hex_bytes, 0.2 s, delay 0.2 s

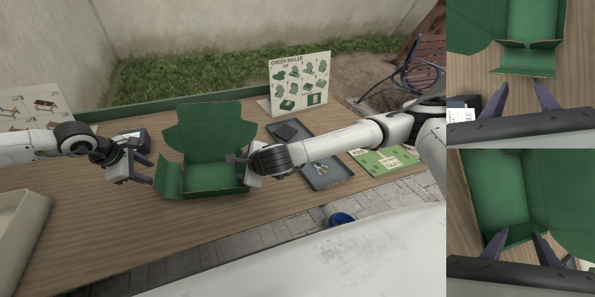R 71 490 319, -16 86 49, 22 -45 86, 61. L -264 477 284, 18 95 25, 33 18 -93, 60. Base. Camera 565, 0 77 64, 100 0 0

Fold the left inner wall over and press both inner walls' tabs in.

80080080080080080088095F82979F8047B481187B800800800
